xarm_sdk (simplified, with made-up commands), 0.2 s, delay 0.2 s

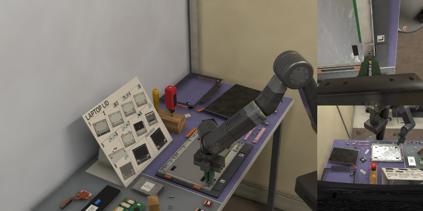R 220 489 40, 0 -1 -100, -79 -62 0, 6. Base. Camera -906 1013 1142, 82 -25 -52, -33 -94 -7
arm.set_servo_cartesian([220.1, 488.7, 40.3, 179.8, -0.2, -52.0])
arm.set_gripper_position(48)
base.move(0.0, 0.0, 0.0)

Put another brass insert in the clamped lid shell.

arm.set_servo_cartesian([220.1, 489.7, 35.0, 179.8, 0.1, -52.0])
arm.set_gripper_position(30)
